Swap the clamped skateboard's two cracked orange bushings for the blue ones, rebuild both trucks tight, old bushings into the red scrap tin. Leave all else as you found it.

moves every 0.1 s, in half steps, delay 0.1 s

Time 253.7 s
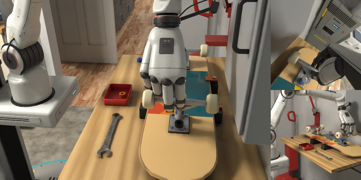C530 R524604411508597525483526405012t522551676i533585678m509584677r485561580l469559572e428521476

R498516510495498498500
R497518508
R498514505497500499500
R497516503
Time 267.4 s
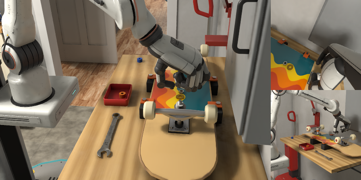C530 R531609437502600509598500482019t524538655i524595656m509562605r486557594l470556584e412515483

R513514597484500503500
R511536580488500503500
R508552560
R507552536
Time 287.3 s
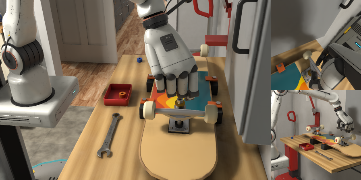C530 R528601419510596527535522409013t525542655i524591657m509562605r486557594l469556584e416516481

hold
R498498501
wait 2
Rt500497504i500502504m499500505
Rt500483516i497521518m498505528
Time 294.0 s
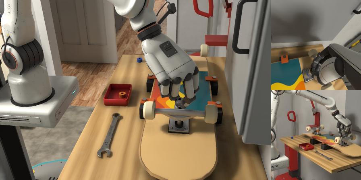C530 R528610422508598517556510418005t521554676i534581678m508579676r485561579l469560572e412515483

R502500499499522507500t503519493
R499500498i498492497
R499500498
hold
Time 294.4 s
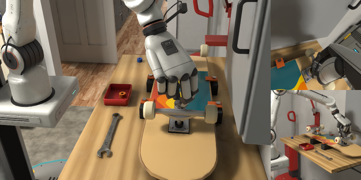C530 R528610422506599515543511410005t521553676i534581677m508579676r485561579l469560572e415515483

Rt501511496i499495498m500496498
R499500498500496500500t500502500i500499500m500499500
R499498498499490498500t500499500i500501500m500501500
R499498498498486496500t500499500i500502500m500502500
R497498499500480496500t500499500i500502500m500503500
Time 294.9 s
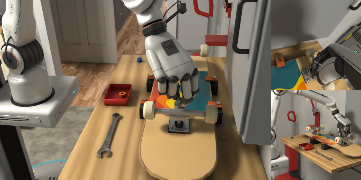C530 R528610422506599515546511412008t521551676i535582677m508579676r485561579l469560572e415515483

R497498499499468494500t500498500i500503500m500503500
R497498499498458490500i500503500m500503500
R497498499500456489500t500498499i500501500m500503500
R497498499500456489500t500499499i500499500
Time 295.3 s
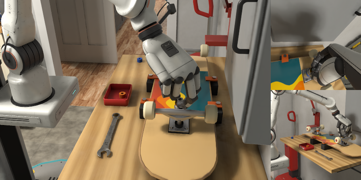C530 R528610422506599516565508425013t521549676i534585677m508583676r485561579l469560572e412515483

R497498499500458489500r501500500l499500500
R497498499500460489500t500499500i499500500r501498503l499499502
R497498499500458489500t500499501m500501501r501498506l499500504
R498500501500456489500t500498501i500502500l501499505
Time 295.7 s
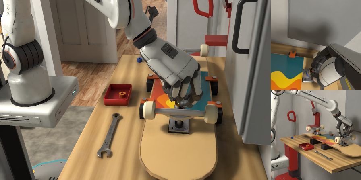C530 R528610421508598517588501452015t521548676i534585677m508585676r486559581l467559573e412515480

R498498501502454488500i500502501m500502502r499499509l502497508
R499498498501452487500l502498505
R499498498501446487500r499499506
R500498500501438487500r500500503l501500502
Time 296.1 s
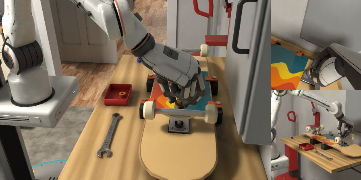C530 R528610421509598519599493486019t521546676i534587678m508587678r486558591l469557581e416518473

R500498500500432485500r500500502l500500502
R499500498499426483500l500500502
R497500499502420484500r500500501l500499502
R497500499500420485500
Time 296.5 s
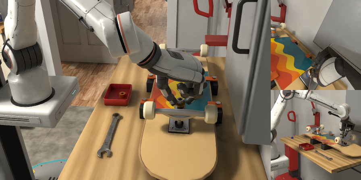C530 R528610421510597521591483538019t521546676i534587678m508587678r486557593l469557583e426526459

R500500500500420485500l501499501
R500500500501422487500
R500500500502434490500
R499500503502460495500
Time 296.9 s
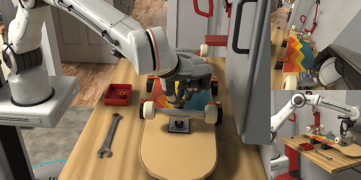C530 R528610420508597524553476581019t521546676i534587678m508587678r486557594l470555584e440541447

hold
hold
hold
hold
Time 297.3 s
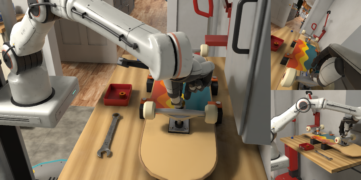C530 R528610421507597525543474587019t521546676i534587678m508587678r486557594l470555584e441544446

Ri500499500m501499500
R497498503500502500500t500504501i500495500m501494500
R496498502500504500500i500494500
R498498501501506502500t500505500i500495500m500495500
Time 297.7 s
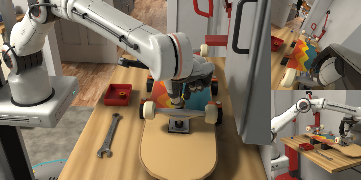C530 R528610421506596526544474586014t521548677i534584678m509583678r486557594l470555584e441544446

R498498501501510502500t501505498i499498499m499498498
R499498503500516504500t501509496i499497498m499495497r500500496l500501497
R497498503501526506500t501508497l501501496
R497498503501548508500t501511497i499496499m500494498r500500496
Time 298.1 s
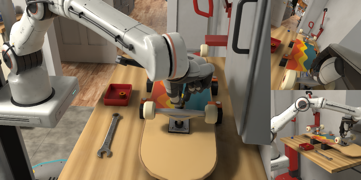C530 R528610421506596526551475582010t521550676i533581678m509582678r486557593l470556583e440542447

R495498504501568513500t502517495i499493498m500492497r500500496l501501497
R495498504500576515500t503524491i498489496m499489494r500500496l501501497
R497498503500578515500t503525491i498489496m499487494r500501496l500501497
R498498505500580515500t503525491m499486493r500501496l500501497
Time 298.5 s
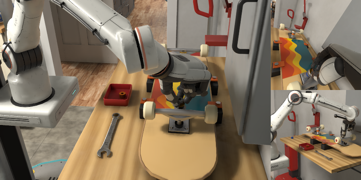C530 R528610421508597524583480552008t520551676i534580677m509582678r486557588l470557579e429529456

R498498505500580515500r500501496l500501497
R498498505500572515500t503524492r500501496l500501497
R498498505499562513500
R498498505498556512500t504522493i498491497m500487494r499501497l500501498
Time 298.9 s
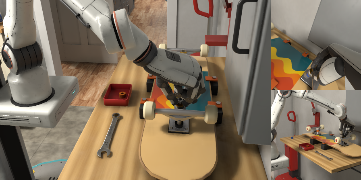C530 R528610421509597522600491497007t520552676i534579677m508582678r486558583l469559575e418519470

R498500505498550512500
R499500503498546512500t504519493i498492497m500488494r500502498
R499500503500544511500t504517494i498493497m500489495r500502499
R499500503500542511500t504516495i498494498
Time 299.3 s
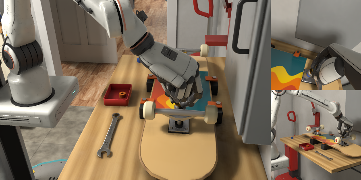C530 R528610421510598518590500456007t520552676i534579677m508582678r486560580l469560573e411515480

R499500503500540511500
R499500503500540511500i498493498
R500500504500540511500
R500500504501544513500t502516495
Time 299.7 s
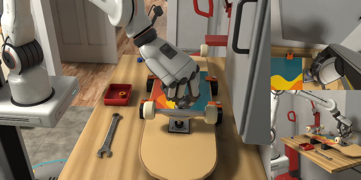C530 R528610421509598517574505433008t521552676i534580678m509582678r486561580l469560573e411514482

R499502503501548513500
R499502503501548513500t503514495
R498500501500530509500
hold
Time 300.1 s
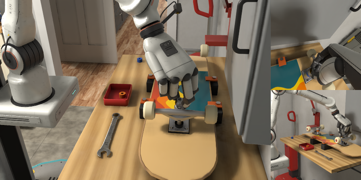C530 R528610422507599515544511411008t520552676i534580678m509582679r486561580l469560573e415515483

Rt502513496i499495498m500490495
R498500501501500502500t502511497m500491496
hold
hold
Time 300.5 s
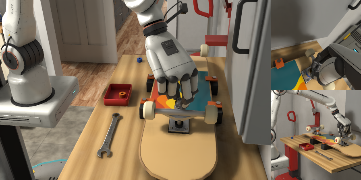C530 R528610422506599515542511410008t521551676i534580678m509582678r486561580l469560573e415515483

R498500501500496500500t501511497i499496498m499492496
R498500501499492498500t500504499i499498500m500497499
R496498502501488497500t500499500i500501500m500501500
R496498502500482496500i500501500m500502500
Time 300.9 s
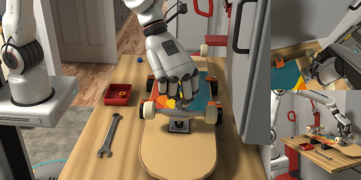C530 R528610422506599515546510412009t521551676i534581678m509582679r486561580l469560573e415515483

R497500499499472494500t500498500i500501500m500502500
R497498499500460491500t500497500i500502500m500502500
R497498499500456489500t500496500i500503500m500503500
R497496499499456487500
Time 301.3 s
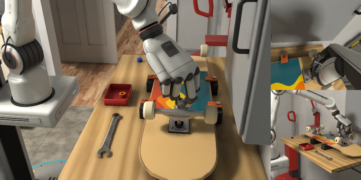C530 R528610422506598516563509423014t521548676i534583678m509585679r486561580l469560573e413515483

R497496499500458489500t500499500
R497496497500460489500i500502500m500501500r500500504l501497504
R497498497500460489500r500498505l500498504
R497498499499456487500m500500499r500497510l501498507
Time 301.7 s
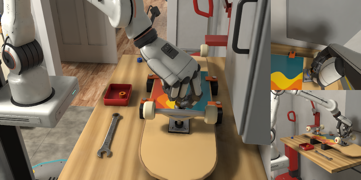C530 R528610422507598517584503446019t521546676i534585678m509587679r486561581l469559573e412515481

R499496498499454487500i500501500
R499496498499452487500r500500505l500500503
R499496498501448487500r500500503l500500502
R499498498501440487500r500500503l500500502
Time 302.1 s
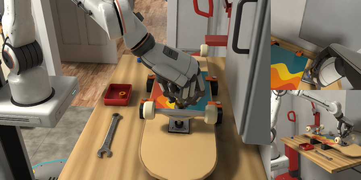C530 R527610422509598519598494482019t521546676i534587678m509587678r486558591l469557581e415517474

R500498496500434485500l501500502
R500498496499426483500r500499502l501500502
R499498498499422483500
R499498498499422483500l500499501
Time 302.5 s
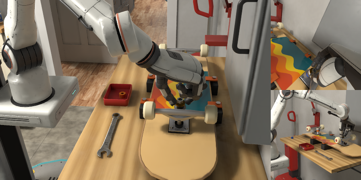C530 R528610421509597521595485526020t521546676i534587678m509587678r486557593l470557583e422522464

R499498498500420485500l500499501
R499500498501422487500
R500500500501426487500
R501500502501452493500
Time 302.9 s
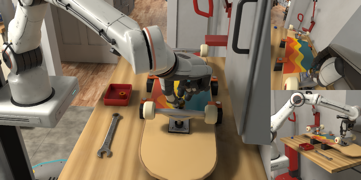C530 R528610421508597524557476579020t521546676i534587678m509587678r486557594l470556584e439540448

R499498503502482499500
hold
hold
R498500501501502502500t501501500i500499500m500498500
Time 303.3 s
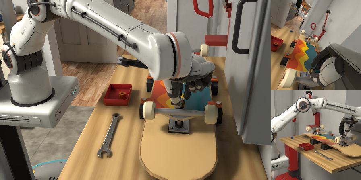C530 R528610421507597525544475586020t521546676i534587678m509587678r486557594l470556584e441544446

R498500501501504502500t501504500i500496500m500496500
R498498501501506502500m500496500
R498496501500510500500t500503500i500496500m500495500
R497498503501516502500t500503500i500496500
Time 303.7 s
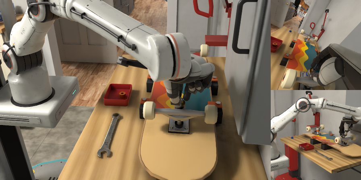C530 R528610421506596526547475585013t522549676i534584678m509584678r486557594l470556584e441543446

R497498503501526506500t500507498i499497499m500497499r500501498l501500499
R497500503500548511500t502520494i498492497m499492496r500500496l501501497
R497500503501568513500t503524491i498490496m499489494r500500496l501501496
R495498504502576514500t503524491i498490496m499488494r500500496l501501496
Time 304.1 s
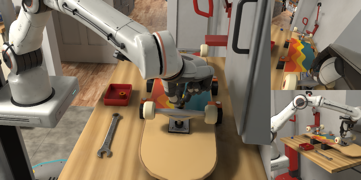C530 R528610421507597525571478567009t521551676i534581677m509582678r486557591l470556582e432532453

R496498506500576515500r500500496l501501497
R498498505500578515500t504524491m499487493r500500496l500501497
R498498505500578515500i497490496r500501496l500500497
R498498505499572513500r500501496l500501497
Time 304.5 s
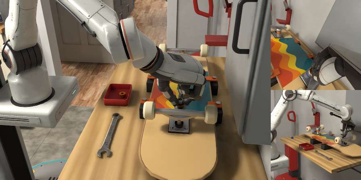C530 R528610421509597523598487517007t521552675i534580677m508582678r486557586l470558578e420520467

R500498504499562513500t504525491i497489496r500501496l500501497
R500498504499558513500t504525490m500486493r499501496l500501497
R500500504498550512500
R500500504498544510500r499502498l500501498
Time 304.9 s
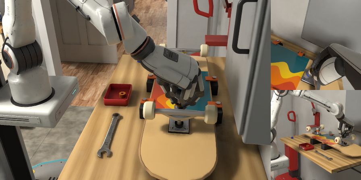C530 R527610421509598520596497471007t521552675i533580677m508582678r486558581l469559574e413516477

R500500504500542511500
R500500504500542511500
R499500503500542511500r500502499
R499500503500542511500
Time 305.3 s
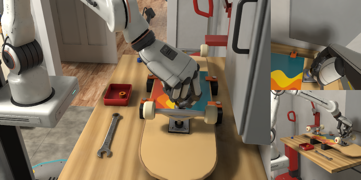C530 R528610422509598518582503442007t521553675i533581677m508583678r486560580l469560572e411515482

R501500502500542511500
R501500502501544513500
R499500503501548513500
R501500502501546513500
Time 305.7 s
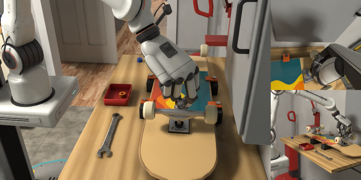C530 R528610422508598516558509419007t521553675i533581677m508582678r486561580l469560572e413515483

R500500500500530509500
hold
hold
hold
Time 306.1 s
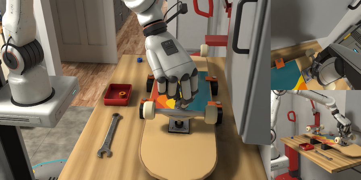C530 R528610422506599515543511410007t521553675i533581677m508582678r486561580l469560572e415515483

R497500499502496499500t501513496i499494498m500493497
R497500499501492497500t499500500i500499500m500499500
R497498499501486497500t500499500i500501500m500501500
R497498499501482497500t500499500i500502500m500502500
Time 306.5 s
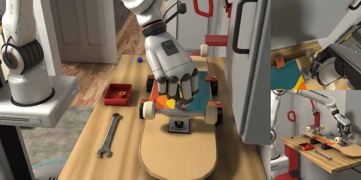C530 R528610422507599515546510412009t520551676i534581678m508582678r486561580l469560572e414515483

R497500499499472494500t500498500i500502500m500503500
R497500499499462492500i500502500m500503500
R496498500498456490500
R497496499500456489500
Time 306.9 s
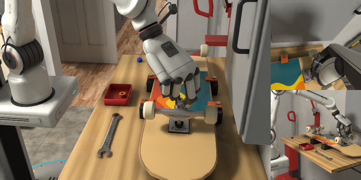C530 R528610422506598516566508425014t521549676i534584677m508585677r486561580l469560572e412515483

R497496499500458489500m500501500
R497498499500458489500t500499500i500501500r500498503l501498503
R497498499500458489500
R499498498500458489500r500498503l500498504
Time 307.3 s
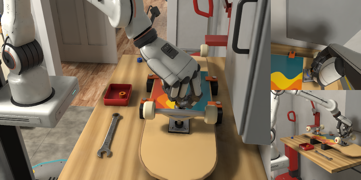C530 R527610422508598517587502450016t521548676i534585677m508586678r486560581l469558574e412515480

R499498498499456487500t501499500i500501500m501501500r500497504l500499505
R499498498499454487500t501498500i500502500r500497505l501499505
R499496498501448487500t501498501r500499508l500500504
R500498500501440487500t500499501i500501501r500501506l501500502
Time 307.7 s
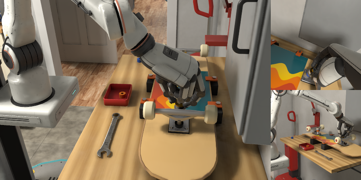C530 R528610421509598518598495482019t521547676i534586677m509587678r486556587l469556580e415517474

R499498498500434485500r500501505l500500502
R499498498500428485500l501500502
R499498498500424485500l500500502
R499500498499422483500
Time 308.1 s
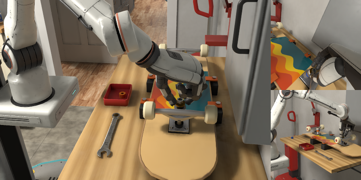C530 R528610421509597521593485532020t521546677i534587678m509587678r486557593l469557582e425525461

R500500500502422484500l500499501
R500500500501422487500l501499501
R500500500501428487500l501499501
R499500503501454493500
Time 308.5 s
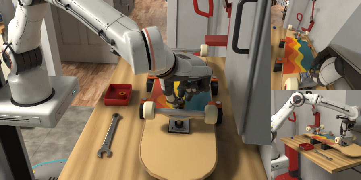C530 R528610421508597524558476578020t521546677i534587678m509587678r486557594l470556584e438540448

R499500503502482499500
R497498503t500499500
hold
Rt500502500i500497500m500498500
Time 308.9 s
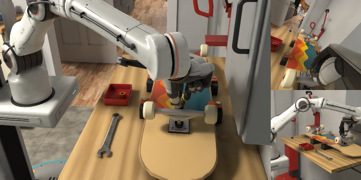C530 R528610421507597525546475585019t521546677i534587678m509587678r486557594l470555584e441543447

Rt500505500i500494500m500496500
R499498503500504500500i500494499m500496500
R499498503501506502500t500505500m500496500
R496498502501508502500t500504498i500497499m500499499
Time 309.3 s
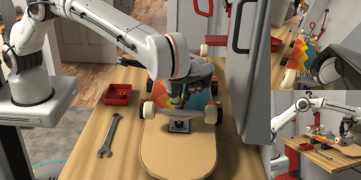C530 R528610421507596525547475584012t521549677i534582678m509584678r486557594l470555584e440543447

R498498501501516502500t502515495i499493498m500494497r500501497l500501498
R497498503500526504500t503525491i498488496m499490495r500500496l501501496
R497498503500544511500t503527490i497487495m499488494r500500496
R498498505502564514500t504527490m499487494r500500496l501501496
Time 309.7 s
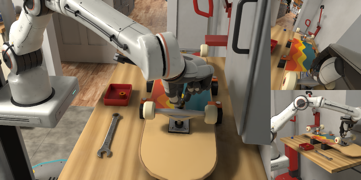C530 R528610421507597525558476578008t521552676i534580678m509583677r486558591l470556582e437539449

R498498505502576514500t504526490r500500496l501501497
R498498505499578513500i497489496r500501496l500501497
R498500505500578515500t505525491r500501496l500501497
R498500505500578515500
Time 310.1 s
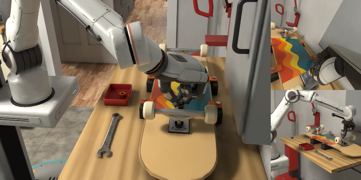C530 R528610421508597523594484531007t520552676i534579677m508583677r486558586l470558577e423523464

R500500504499570513500t505524491i498490496m500488494r499501496l500501497
R500500504499564513500
R500500504499556513500t505522492i498491497m500488495r499501497l500501497
R499502503498550512500t506522492r500502498
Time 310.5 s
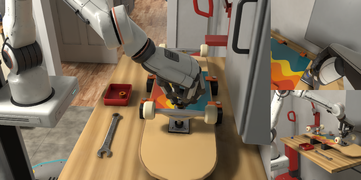C530 R528610421510597521598494481007t519552676i534578677m509584677r486559581l469559574e414516475

R499502503498544512500
R499502503500542511500t506521493r500502499
R499502503500542511500
R499502503500542511500t505519493i498492497m499488494
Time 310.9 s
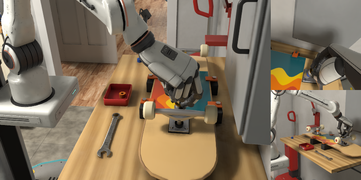C530 R528610422509598519588501453008t520552676i534579678m509584678r486560580l469559572e412515480

R499502503498542512500t505519494
R499502503500540511500t505518494
R499502503501544513500
R499502503501548513500
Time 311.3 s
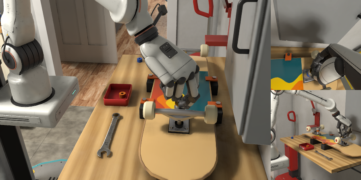C530 R528610422509598517566507426008t521552676i534579678m509584678r486561579l469559572e412515483

R499502503499550513500
R498502501500532509500
hold
hold
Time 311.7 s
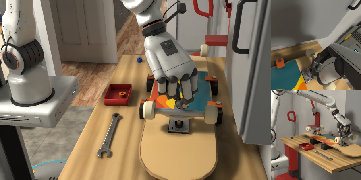C530 R528610422507599515542511410008t521552676i534579678m509583678r486561579l469559572e415515483

R498502501501496502500t503516495i498493497m499491496
R498500501500492500500t501506498i499497499m500496498
R497500499499486498500t500499500i500501500m500501500
R497500499499482498500t500499500i500501500
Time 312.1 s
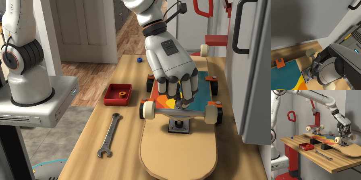C530 R528610422507599515545511411008t521552676i534580678m508584678r486561579l469559572e415515483

R497500499500472496500t500498500i500502500m500502500
R497500499499460492500t500498500i500502500m500503500
R496500500500456489500t500497500i500503500m500503500
R496498500500456489500t500497500m500501500
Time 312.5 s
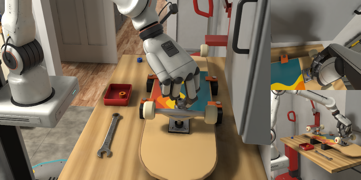C530 R528610422506599516562509422013t522549676i534582678m509586678r486561579l469559572e413515483

R497498499500460489500
R499498498499458487500t500499500i500501500r500499501l500499501
R497498499500458489500i500502500r500498506l500498505
R497498499500458489500r500498505l500498504
